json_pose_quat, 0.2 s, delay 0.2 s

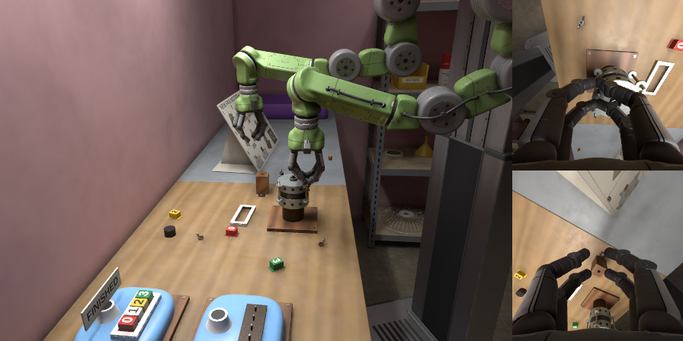R 502 -353 175, 0 0 -100, -99 -16 0, 20, tips 18 -18 146, 18 18 147, -18 18 146, -18 -18 146. L 427 -7 150, -4 -10 -99, 94 -34 -1, 0, tips 19 3 144, 18 -8 145, -18 -5 144, -18 4 145. Base. Camera 768 906 563, -20 -91 -37, -97 23 -4
{"right": {"position": [0.502, -0.353, 0.175], "rotation": [0.002, 0.762, -0.648, 0.001], "gripper": 0.020, "thumb": [0.018, -0.018, 0.146], "index": [0.018, 0.018, 0.147], "middle": [-0.018, 0.018, 0.146], "ring": [-0.018, -0.018, 0.146]}, "left": {"position": [0.427, -0.007, 0.150], "rotation": [0.027, 0.818, 0.573, -0.044], "gripper": 0.000, "thumb": [0.019, 0.003, 0.144], "index": [0.018, -0.008, 0.145], "middle": [-0.018, -0.005, 0.144], "ring": [-0.018, 0.004, 0.145]}, "base": [0.000, 0.000, 0.000]}

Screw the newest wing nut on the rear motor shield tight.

{"right": {"position": [0.502, -0.354, 0.175]}, "left": {"position": [0.422, -0.002, 0.151], "rotation": [0.004, 0.991, 0.121, -0.050], "gripper": 0.001, "thumb": [0.018, -0.035, 0.111], "index": [0.018, 0.044, 0.091], "middle": [-0.018, 0.045, 0.090], "ring": [-0.018, -0.047, 0.087]}}
